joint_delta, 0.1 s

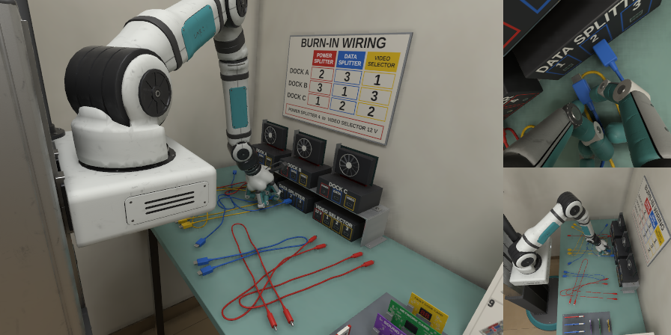R joints -33 56 110 -129 24 -20, 587 246 826, 58 -1 -82, -82 1 -58, 39, tips 0 28 100, 15 -2 144, 16 22 108, -16 22 108, -13 -1 143. Torso joints 780. Base. Camera -40 -470 1305, 55 75 -36, 82 -58 6

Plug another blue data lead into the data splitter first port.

R503506495469507516499t500500500i483502489m500500500r500500500l517501490 B500500500
